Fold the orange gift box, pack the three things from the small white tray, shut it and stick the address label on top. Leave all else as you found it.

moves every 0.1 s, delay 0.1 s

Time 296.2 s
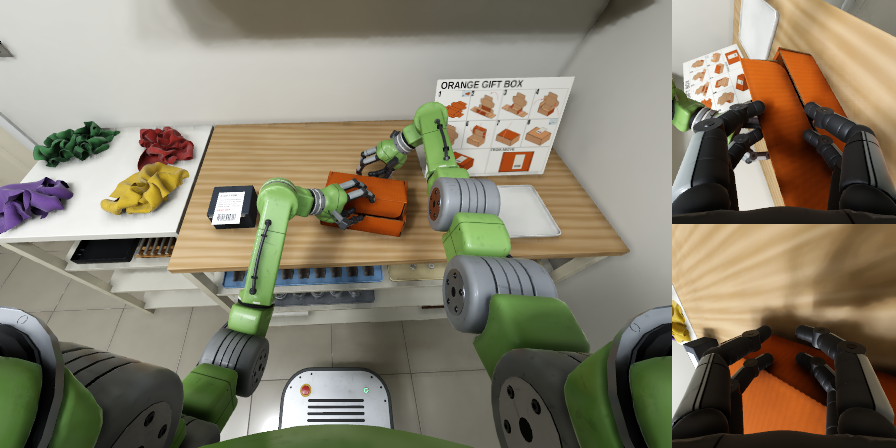C556 R524657403443582508581558489026t519479647i518521646m482522647r482478647e554594321 L516642359573556538459582460043t518530647i518471647m482468647r482531647e454634264 E500556

L503503495489491494500m500506499r500494499
L502509494490495495500i500498500
L500517493492499496500i500496500r500496499
L499522493495501497500m500507499
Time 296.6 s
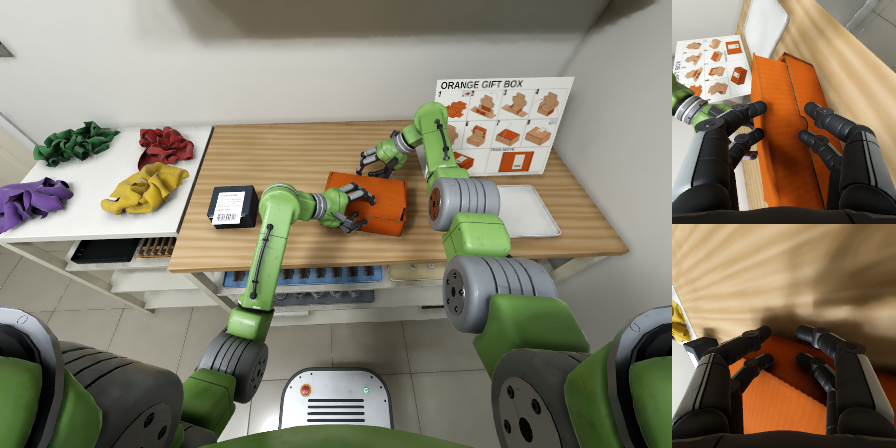C556 R524657403443582508581558489026t519479647i518521646m482522647r482479647e554594321 L517646356575556536468578446043t518530647i518470646m482469647r482517643e453634263 E500556

L498525494497502499500r500507503
Rm500499500 L499526496498502500500i500500501r500515506
L499526499i500501500r500522507
L499522500i500501500r500530509
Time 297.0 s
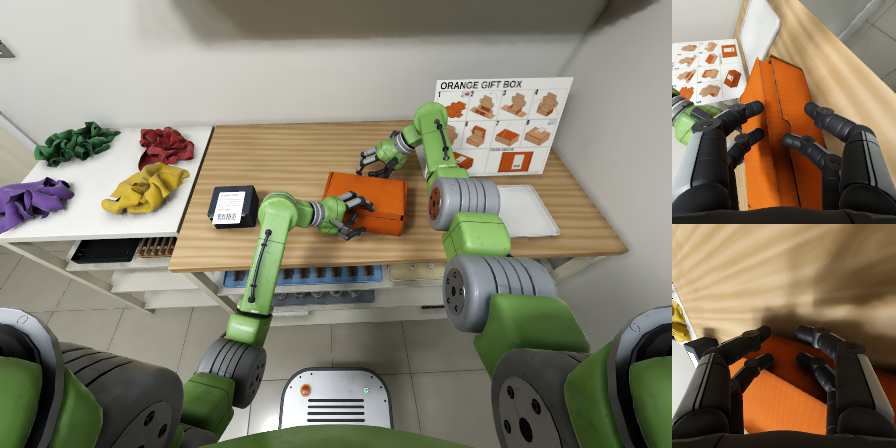C556 R523657404443582509581558489026t519479647i518521646m482522647r482479647e554594322 L517650356576555535468578446044t518530647i518470647m482468647r482503635e453636262 E500556

L499519502m500508499r500537512
Rm500499499 Lm500508498r500544514
Lr500549514
L499516502r500555513
